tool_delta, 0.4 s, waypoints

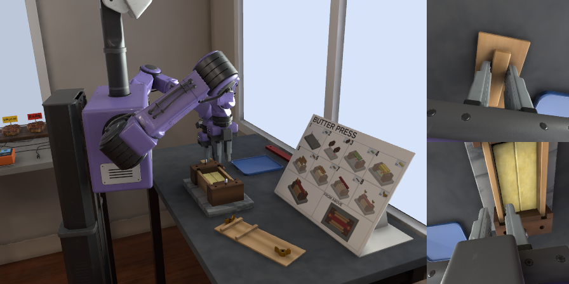R 17 526 1321, 0 100 0, -93 0 -36, 24. L -28 631 1564, 0 100 0, 93 0 36, 23. Base. Camera 651, -1 33 94, 100 3 0

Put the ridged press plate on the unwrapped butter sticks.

R590502488500500516544 L500500500500500500477 B500500500
